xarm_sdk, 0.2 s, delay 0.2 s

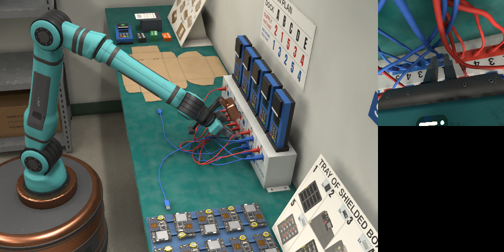R 799 -283 52, 75 0 -66, -1 100 0, 14. Base. Camera 305 -1656 1098, 19 80 -57, 98 -21 3
arm.set_servo_cartesian([799.4, -282.8, 52.0, -179.8, 48.4, -179.4])
arm.set_gripper_position(106)
base.move(0.0, 0.0, 0.0)

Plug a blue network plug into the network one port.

arm.set_servo_cartesian([817.8, -282.7, 52.0, -179.8, 48.4, -179.4])
arm.set_gripper_position(0)
base.move(0.2, 0.0, 0.0)
